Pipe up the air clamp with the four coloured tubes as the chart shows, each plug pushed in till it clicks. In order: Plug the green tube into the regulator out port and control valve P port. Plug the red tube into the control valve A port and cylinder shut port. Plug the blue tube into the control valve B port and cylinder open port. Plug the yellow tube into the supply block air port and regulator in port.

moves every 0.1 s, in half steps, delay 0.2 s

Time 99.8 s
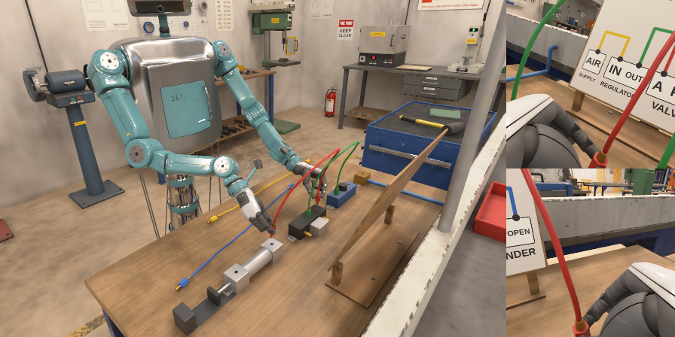C526 R507634429562578499498500400004t514533625i516559625m507545563e408592476 L549635475507557418400499491003t513466624i516440625m507455563e498593579

R500520500 L500516500
R498516500 L500514500
R498512500500500502500 L500510500
R498506500501500506500 L500504500510498501500
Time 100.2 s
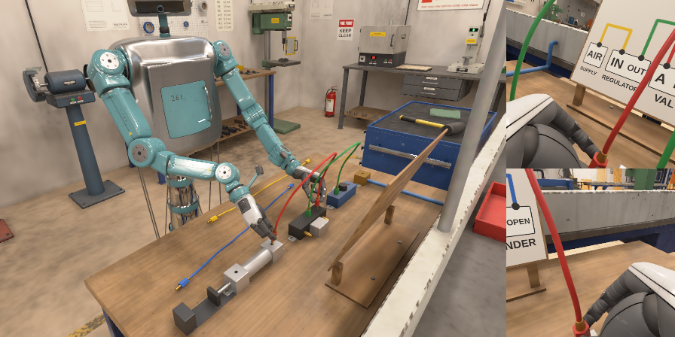C526 R508639429562578499499500400004t514533625i516559625m507545563e409592477 L549639475507557418400499492003t513466624i516440625m507455563e497594578

R498504500501500510500 L502500500520498502500
R500502500501500512500 L502498500528500503500
R498502500500500514500t499511496i501491497 L502498500530500505500e528476483
R498502500500500516500t499513495i502489496 L500498500532500505500
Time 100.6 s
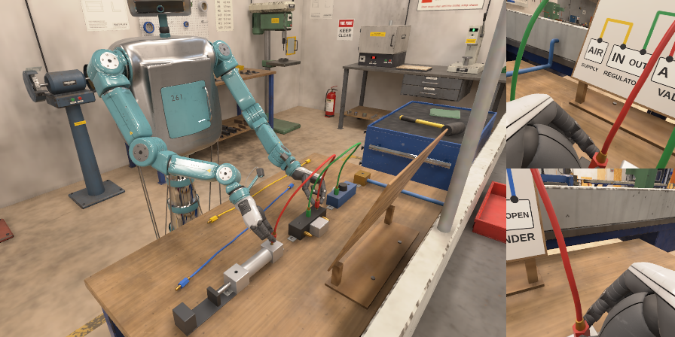C526 R507641429559581499499500400004t514533625i516559625m507545563e410592477 L549640475507562422400499491004t513466624i516440625m507455563e497593576

R498502500500500516500t499515495i502487496 L500498498534500506500
R498504500500500516500t500517495i503484495 L500498498534500506500
R498502500500500516500t500518494i503483494 L500498498534500504500
R498504500500500516500t501520493i503480492 L500500498534500504500
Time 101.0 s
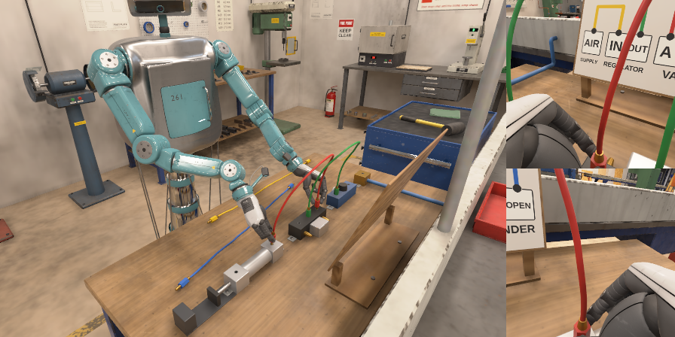C526 R507641429550586499499500400003t514534624i516559625m507545563e414589477 L549640476505578438400498490003t513466624i516440625m507455563e502588572

R498504500500502516500 L500500496530498503500
R498506500 L500502498518498502500
R498508500501500506500 L500504500508500501500
R496508502 Lt501492498i501508498
